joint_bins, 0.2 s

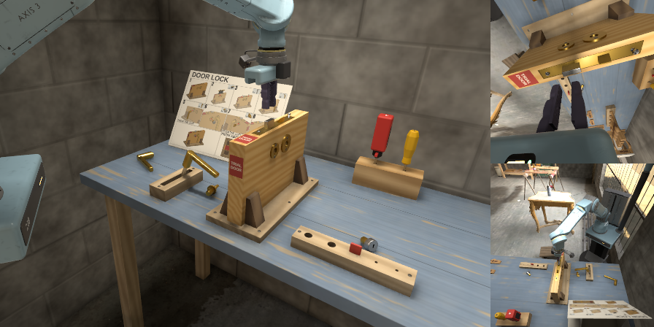R joints -1 47 0 63 -24 79 38, 713 9 290, 6 -3 -100, 85 52 4, 16. Torso joints 577. Base. Camera 353 -684 486, 36 83 -42, 92 -38 5

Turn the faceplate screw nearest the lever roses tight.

129 131 134 119 122 132 102 58 128 128 128 128
